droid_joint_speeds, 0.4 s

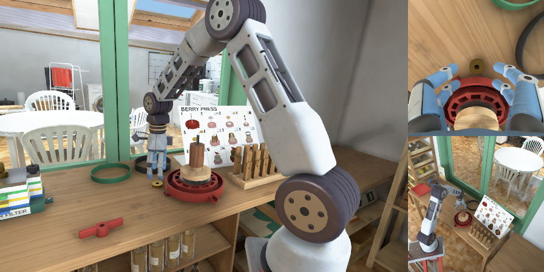R joints 42 30 104 0 45 43, 676 -368 65, 0 0 -100, 8 -100 0, 65, tips 19 -40 146, 18 40 146, -18 40 146, -18 -40 146. Torso joints 427. Camera 498 414 437, 2 -96 -28, -100 -4 7

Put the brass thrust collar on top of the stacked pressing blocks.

[0.01, 0.05, 0.02, 0.00, -0.07, -0.01, 0.55, 0.001, 0.015, 0.000, 0.000, -0.013, 0.000, 0.000, -0.013, 0.001, 0.000, 0.012, 0.000, 0.000]
